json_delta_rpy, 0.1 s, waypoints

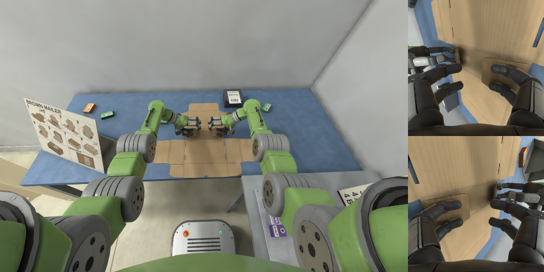R 632 -71 46, 1 73 -68, 0 68 73, 45, tips 19 -31 131, 18 31 130, -18 31 130, -18 -32 130. L 634 24 46, -1 -73 -69, 1 69 -73, 46, tips 19 31 131, 18 -31 131, -18 -31 131, -18 32 131. Base. Head -2 56. Camera 106 -2 774, 56 -2 -83, -3 -100 0

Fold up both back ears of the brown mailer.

{"right": {"position": {"x": 0.7, "y": 0.1, "z": -8.2}, "rotation": {"roll": -1.0, "pitch": 0.2, "yaw": 0.0}, "grip": 0.37, "thumb": {"thumb_x": 0.0, "thumb_y": -0.7, "thumb_z": 0.3}, "index": {"index_x": 0.0, "index_y": 0.0, "index_z": 0.8}, "middle": {"middle_x": 0.0, "middle_y": 0.0, "middle_z": 0.8}, "ring": {"ring_x": 0.0, "ring_y": 0.8, "ring_z": 0.9}}, "left": {"position": {"x": 0.1, "y": -0.5, "z": -7.9}, "rotation": {"roll": 0.1, "pitch": -0.1, "yaw": 0.1}, "grip": 0.37, "thumb": {"thumb_x": 0.0, "thumb_y": 0.5, "thumb_z": 0.2}, "index": {"index_x": 0.0, "index_y": -0.1, "index_z": 0.1}, "middle": {"middle_x": 0.0, "middle_y": -0.1, "middle_z": 0.1}, "ring": {"ring_x": 0.0, "ring_y": -0.1, "ring_z": 0.1}}, "base": {"forward": 0.0, "left": -0.6, "turn_left": 0.0}, "head": {"pan": -0.6, "tilt": -0.1}}
